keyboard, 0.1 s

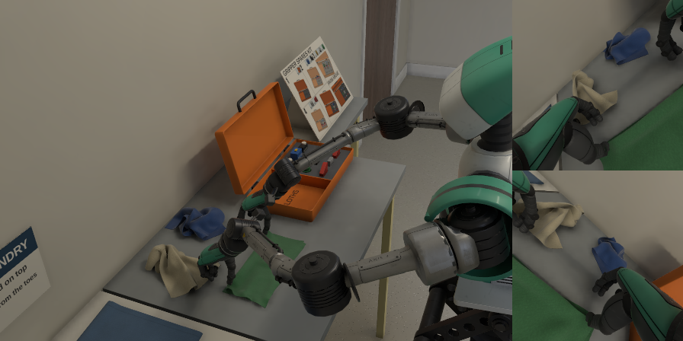R -64 1011 1359, 3 100 -1, -94 3 34, 37, tips 15 21 124, 23 72 125, 6 73 125, -10 40 66, -22 39 59. L -157 1014 1160, 4 100 -2, 86 -4 -51, 37, tips 15 -21 124, 24 -73 125, 7 -72 125, -10 -40 66, -21 -39 60. Base. Camera 1838, -3 51 86, 100 6 0

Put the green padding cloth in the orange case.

R> a2 r4 w1 L> a3 r4 w1 j1 x1
